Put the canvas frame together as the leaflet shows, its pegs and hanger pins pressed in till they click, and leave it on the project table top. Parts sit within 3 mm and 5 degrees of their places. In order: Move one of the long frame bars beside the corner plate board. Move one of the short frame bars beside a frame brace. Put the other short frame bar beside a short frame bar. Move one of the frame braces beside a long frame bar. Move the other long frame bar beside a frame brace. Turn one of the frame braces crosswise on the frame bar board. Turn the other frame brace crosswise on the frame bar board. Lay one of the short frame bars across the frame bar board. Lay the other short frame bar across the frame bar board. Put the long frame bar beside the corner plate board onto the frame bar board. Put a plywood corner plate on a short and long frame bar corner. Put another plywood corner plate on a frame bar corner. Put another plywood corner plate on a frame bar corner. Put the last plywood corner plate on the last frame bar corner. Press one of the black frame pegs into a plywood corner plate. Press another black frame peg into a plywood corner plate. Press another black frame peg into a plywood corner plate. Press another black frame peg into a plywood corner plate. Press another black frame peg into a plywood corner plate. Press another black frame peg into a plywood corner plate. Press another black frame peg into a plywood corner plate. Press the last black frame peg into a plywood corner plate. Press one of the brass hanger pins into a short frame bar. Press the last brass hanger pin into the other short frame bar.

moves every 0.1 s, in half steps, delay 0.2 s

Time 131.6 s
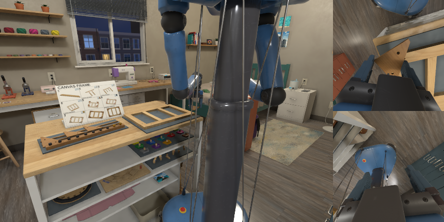C518 R609593523500600500599500510093e622547446 L557599570499600500400499490071e520552498

L524498506499520497500
L506498501
L498500499500500500500
L498500499
L497500501
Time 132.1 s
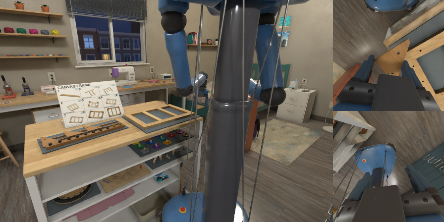C518 R609593523500600500599500510093e622547446 L566599573500600500401500515071e526549504

L482506504
L460512505
L440520510
L429524513
L430528511
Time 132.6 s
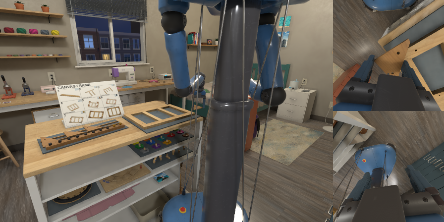C518 R609593523500600500599500510093e622547446 L562601573500600500401500515071e524550503

L442530509
L468528505
L490526501
L498522499
L500516500500500500510
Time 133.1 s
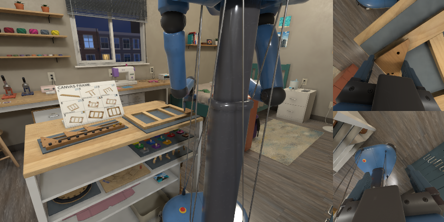C518 R608593523500600500599500510093e622547446 L546609576500600500401500515071e518552501

hold
hold
hold
hold
hold
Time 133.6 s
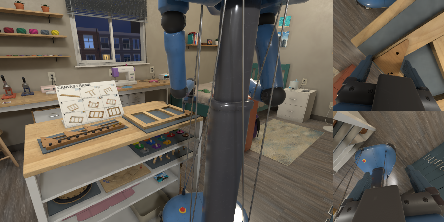C518 R609593523500600500599500510093e622547446 L546612576500600500401500515081e518552501

L500478500
L495454502
L468448507502492501500
L438458516500484500500
L407476526500476500500
L386492532500472500500
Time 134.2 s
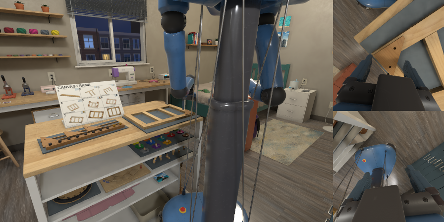C518 R609593523500600500599500510093e622547446 L543604577500600501401500513081e517552501

L376498534500470500500
L373498534499468502500
L373498530499468502500
L375498519500468500500
L374496503502466501500
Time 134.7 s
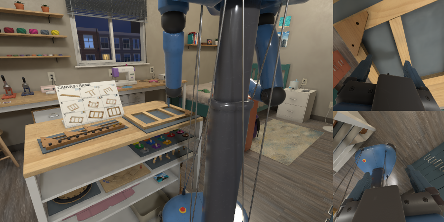C518 R608593523500600500599500510093e622547446 L512601586500600500401500486081e509551506

L374498487501466503500
L378498468499468502500
L380498453499468502500
L384498444501468503500
L387496439502470501500
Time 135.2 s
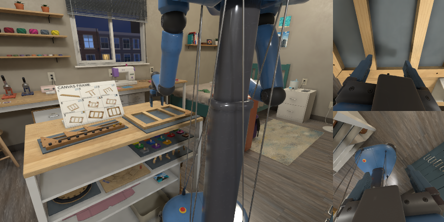C518 R609593523500600500599500510093e622547446 L478600585501600500410500456081e498549508

L388498437500470500500
L387498439499470502500
L387498439499470502500
L389498436499468502500
L392498430499468502500
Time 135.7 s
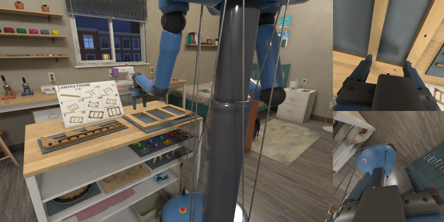C518 R609593523500600500599500510093e622547446 L446600569500600500427501432081e489550502

L398498424500470500500
L405498415500470500500
L408496410499470502500
L414498404499472502500
L420498400499472502500
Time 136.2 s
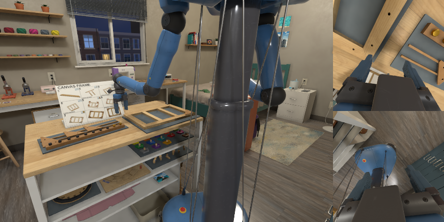C518 R609593523500600500599500510093e622547446 L416600549501600501451501413081e478548498

L423498400499472502500
L423498400500472500500
L425498401498472499500
L429496405497474501500
L446498429499480502500
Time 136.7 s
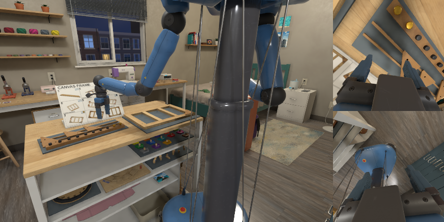C518 R609593523500600500599500510093e622547446 L394599522500600501476501403081e467545491

L466498454499486502500
L485498478
L496498495
hold
L501500503500500500500
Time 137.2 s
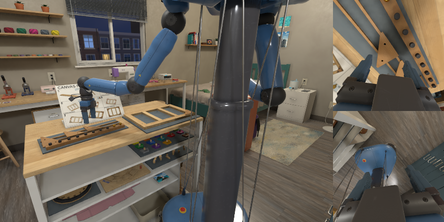C518 R608593523500600500599500510093e622547446 L381599505500600500493500400081e458541486

L500502500
L498518499
L497536498
L497550498
L496556500
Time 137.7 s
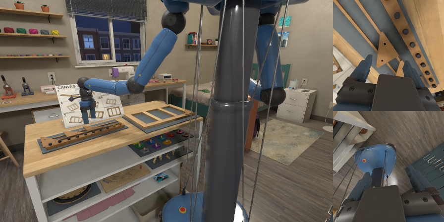C518 R609593523500600500599500510093e622547446 L380600505500600500493500400081e458541486

L497548501
L500532500
L500514500
hold
hold
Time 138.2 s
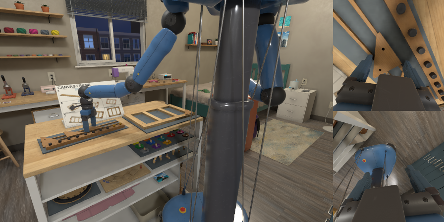C518 R608593523500600500599500510093e622547446 L380613505500600500493500400081e456539486

L502500501500500500460
L500500500500500500460
L500500500500500500460
L500500500500500500460
L501500498500500500490
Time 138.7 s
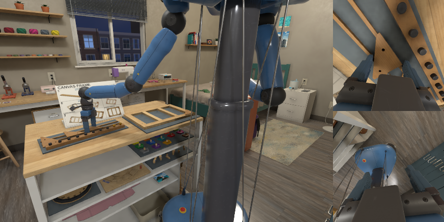C518 R609593523500600500599500510093e622547446 L380614505500600500493500400072e456539487

L501500498500500500490
L500500500500500500490
hold
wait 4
L500474500
L500448500
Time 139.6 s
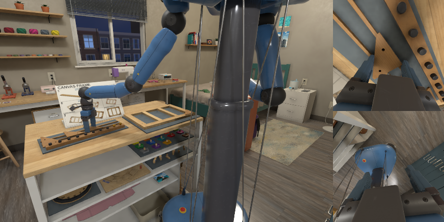C518 R609593523500600500599500510093e622547446 L380614505500600500493500400071e456539486

L500442500
L503450499
L503470499
hold
hold
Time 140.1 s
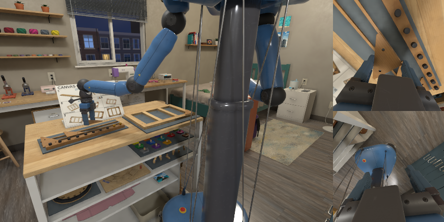C518 R609593523500600500599500510093e622547446 L380602505500600500493500400071e457540486

hold
B500500499
B500500490
B500500473
B500500456
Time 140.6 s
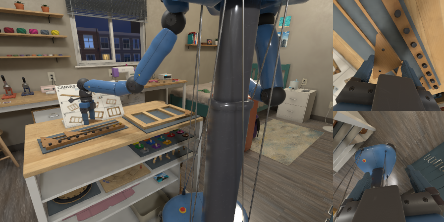C518 R609593523500600500600500510093e622547446 L380601506500600500492500400071e457540486

B500500445
B500500441
B500500445
B500500456
B500500473
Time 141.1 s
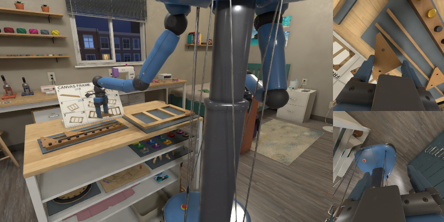C518 R620593514500600500600500491093e619547436 L392601539500600500474500403071e463540503

B500501490
L498500499
hold
hold
hold
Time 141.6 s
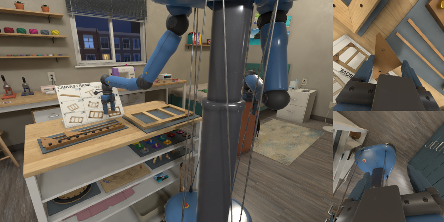C518 R623593510500600500599500485093e616547431 L397601550500600500467500405071e467540512

L522498510500484500500
L543498522500464500500
L562498532500446500500
L574498539500436500500
L580498542500432500500
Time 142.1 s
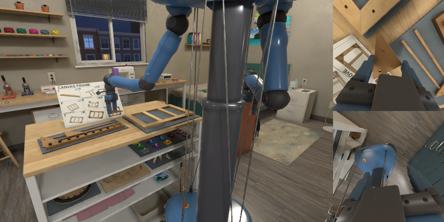C518 R623593510500600500599500485093e617547432 L403601554500600500486500401071e471542512

L580496542500430500500
L580498542501430498500
L580498542501430498500
L579498544500430500500
L580498542500430500500
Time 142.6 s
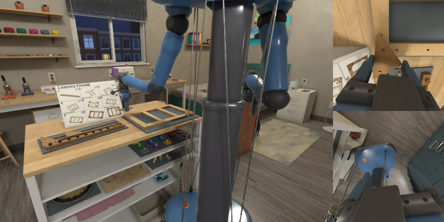C518 R623593510500600500599500485093e617547432 L426601565500600500549500413071e484548512

L580498542501428498500
L580498542501428498500
L580496542501430498500
L580498542501430498500
L580498542500430500500
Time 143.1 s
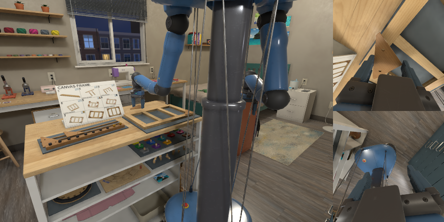C518 R623593510500600500599500485093e617547432 L448600577500600500593500463071e494551513

L581498543500430500500
L581498543501428498500
L580498542501428498500
L579496544501430498500
L579496544501430498500
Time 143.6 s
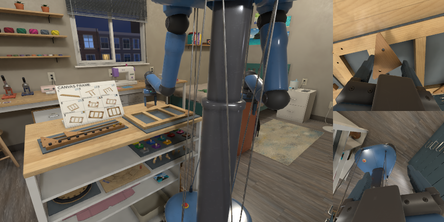C518 R623593510500600500599500485093e617547432 L468600587500600499598500522071e501551515

L580498542500430500500
L576498540500432500500
L562496532501444498500
L543498522501462498500
L521500512500480500500
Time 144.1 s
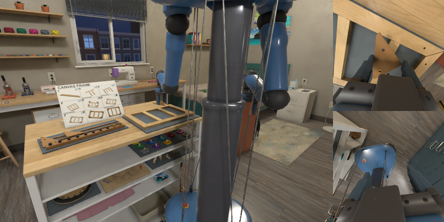C518 R623593510500600500599500485093e617547432 L490599599500600500563501577071e506550521

hold
hold
hold
hold
hold
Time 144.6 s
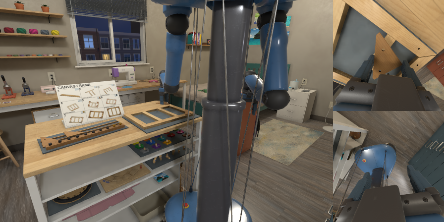C518 R623593510500600500599500485093e617547432 L496599602500600500548500588071e508549523

L511504525502492501500
L523512549502482501500
L532518570500474500500
L535520584501470498500
L538520588503470499500
L536524582502472501500
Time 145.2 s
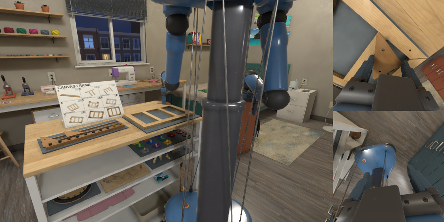C518 R623593510500600500599500485093e617547432 L500602611500600500537500593071e509545532

L526528556502480501500
L512530527503490499500
L502528508
L499518502501500498510
L500508500500500500500
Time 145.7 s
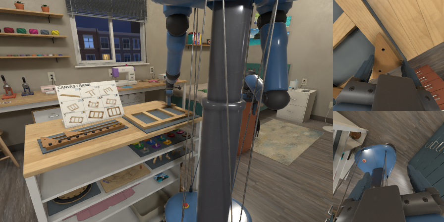C518 R623593510500600500599500485093e617547432 L508609629500600500517500599071e511531551

hold
hold
hold
hold
L498478499
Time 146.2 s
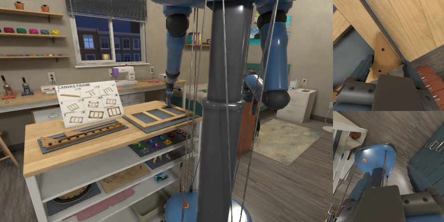C518 R623593510500600500599500485093e617547432 L508612629500600501516500599081e511530552

L498456499
L500450500
L501458498
L501476498
L500492500
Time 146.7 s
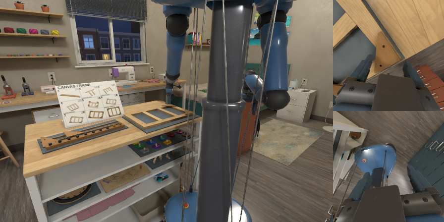C518 R623593510500600500599500485093e617547432 L508604629500600501516499599081e511532550

hold
L500500500
B500501501
B497504505
B491511513
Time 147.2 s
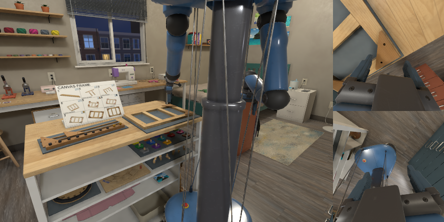C518 R623593510500600500599500485093e617547432 L508601629500600501516499599081e511533549

B484519522
B478527529
B474532535
B471534539
B471534540
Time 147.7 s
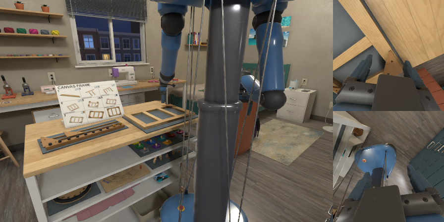C518 R612593509500600500600500491093e610547430 L490601620499600500510500599081e497533541

B472533539
B475530535
B479525530
B484518523
B490511514
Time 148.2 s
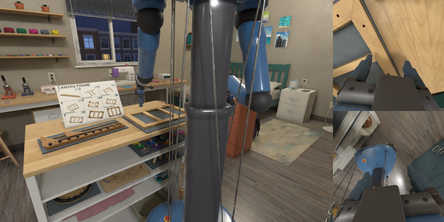C518 R583592502500600500600500506093e593547424 L446601594500600501495499600081e466533517

hold
hold
hold
hold
hold
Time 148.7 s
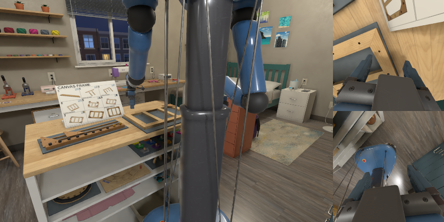C518 R575592498500600500599500510093e589547421 L434601584500600501491499600081e457533508

hold
hold
hold
hold
hold
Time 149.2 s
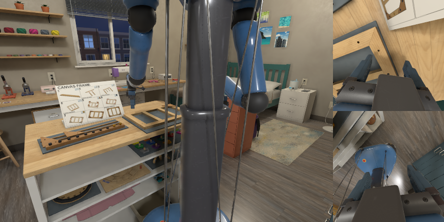C518 R575592499500600500599500510093e589547421 L434601584500600501491499600081e457533508

L486500481
L466498454500502500500
L447498427500504500500
L432498409500504500500
L424498398500504500500
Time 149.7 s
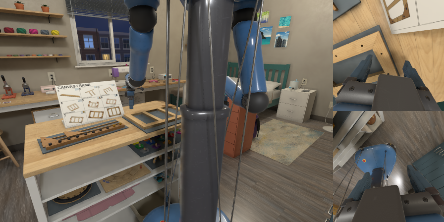C518 R576593499500600500599500510093e589547421 L432601582500600500491500600081e456536504

L423498395500506500500
L425498396497506501500
L425498396497504501500
L422498397500504500500
L421498396500506500500
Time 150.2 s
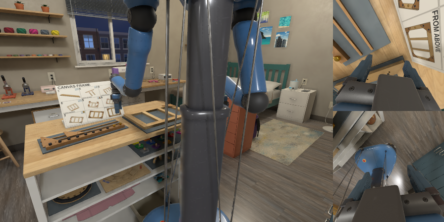C518 R575593499500600500599500510093e589547421 L410600553500600501496499600081e453546485

L422496397497506501500
L423498395497504501500
L422498397499504502500
L422498397499506502500
L422496397497506501500
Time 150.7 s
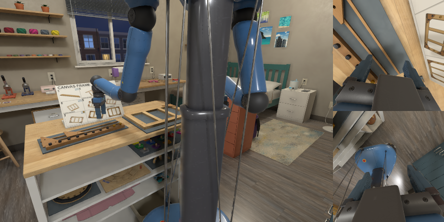C518 R575593499500600500599500510093e589547421 L391600527500600501501499600081e449550472

L422496397498504499500
L426498399500504500500
L431498406499504502500
L446498429497504501500
L465496453
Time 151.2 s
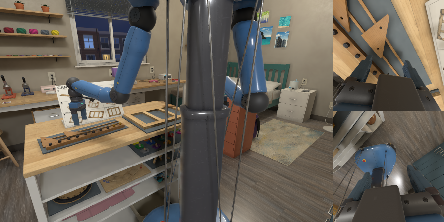C518 R576593499500600500599500510093e589547421 L369599499500600501505499600081e440548464

L483498477
hold
hold
hold
L498518503
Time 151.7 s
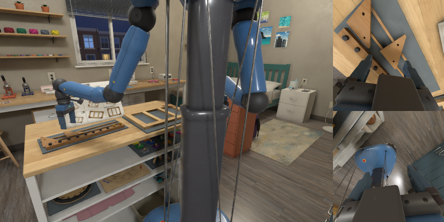C518 R575593499500600500599500510093e589547421 L358599484500600500508500600081e435546461

L497538505
L498552508
L498556508
L500546504
L499532502
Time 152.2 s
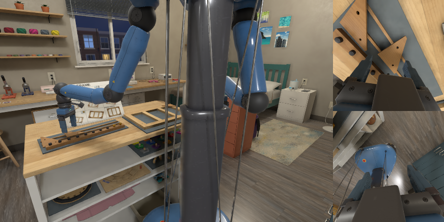C518 R575593499500600500599500510093e589547421 L358606486500600500508500600081e434546462

hold
L500502500
hold
L500500500502500501460
L500500500502500501460
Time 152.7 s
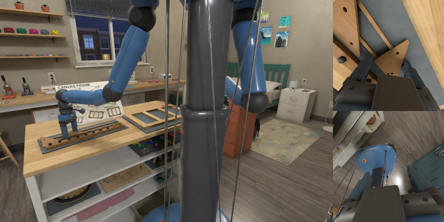C518 R575593499500600500599500510093e589547421 L358614486500600500508500600081e433546462

L500500500500500500460
hold
L500498500500500500460
L501498498500500500490
L501500498500500500490
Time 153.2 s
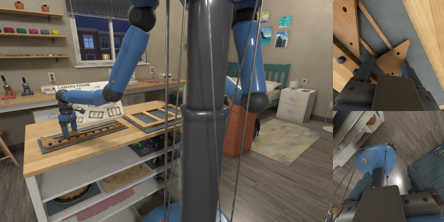C518 R575593499500600500599500510093e589547421 L358614486500600500508500600071e434546462

L500500500500500500490
hold
hold
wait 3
L500476500
L503450502
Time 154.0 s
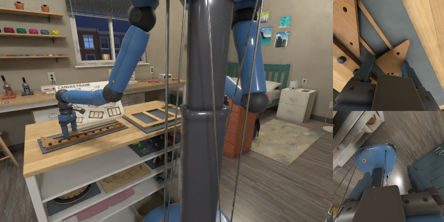C518 R575593499500600500599500510093e589547421 L358614486500600500508500600071e434546462

L524442511
L546448524
L577468539500502500500
L601488552
L614498559
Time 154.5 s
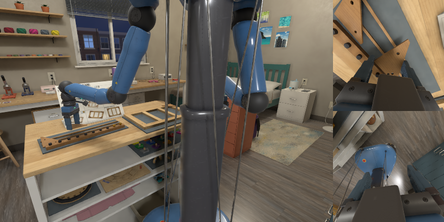C518 R575593499500600500599500510093e589547421 L365601490499600500508500600071e438548462

L615498560501502498500
L616500558501504498500
L617500554
L623498542499502497500
L628498526501504498500
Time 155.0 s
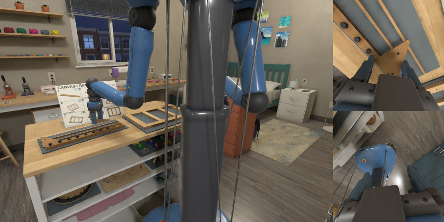C518 R576593499500600500599500510093e589547421 L396600505499600500510500599071e459555460

L628500505
L629498487501502498500
L628498473499502497500
L625500465498504499500
L620500462
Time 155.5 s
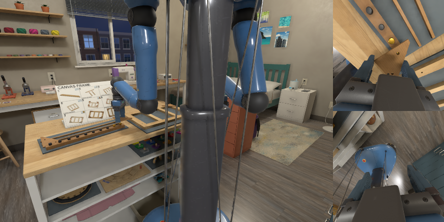C518 R576593499500600500599500510093e589547421 L431599508499600500513500599071e477557447

L612498464501502498500
L586500473
L558500482501502498500
L528500491
L508502498
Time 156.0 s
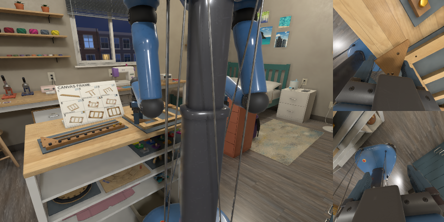C518 R576593499500600500599500510093e589547421 L459599498499600500515500599071e484553424

hold
hold
L504506518
L511514538
L513520558
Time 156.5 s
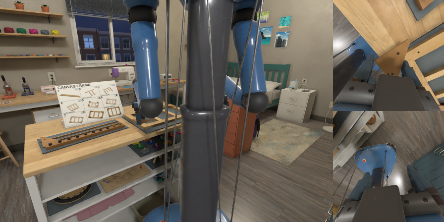C518 R575593499500600500599500510093e589547421 L461599498499600500515500599071e483552421

L516526569499498497500
L516528566
L514528553
L508528530
L502526508
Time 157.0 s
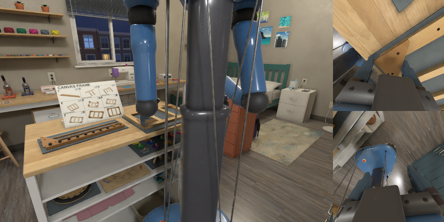C518 R575593499500600500599500510093e589547421 L465606514500600499515501599071e477555435

L500520500
L500514500502500501510
L500508500
hold
hold
